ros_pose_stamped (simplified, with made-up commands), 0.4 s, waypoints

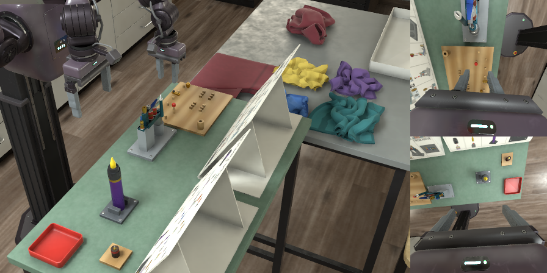R 441 -288 328, 0 0 -100, 0 -100 0, 110. L 419 106 159, 0 0 -100, -100 5 0, 42. Base. Camera 1134 -1083 1047, -34 69 -63, 90 44 0
right_pose: {position: {x: 0.4415, y: -0.2885, z: 0.3280}, orientation: {x: -1.000, y: 0.000, z: 0.001, w: 0.001}}
right_gripper: {position: 0.1100}
left_pose: {position: {x: 0.4194, y: 0.1063, z: 0.1592}, orientation: {x: -0.689, y: 0.725, z: -0.001, w: 0.001}}
left_gripper: {position: 0.0417}
base: {forward: 0.0000, left: 0.0000, turn_left: 0.000}

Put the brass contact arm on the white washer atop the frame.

right_pose: {position: {x: 0.4415, y: -0.2880, z: 0.3280}, orientation: {x: -1.000, y: 0.000, z: 0.001, w: 0.000}}
left_pose: {position: {x: 0.3809, y: 0.2184, z: 0.0547}, orientation: {x: -0.661, y: 0.750, z: 0.003, w: 0.000}}
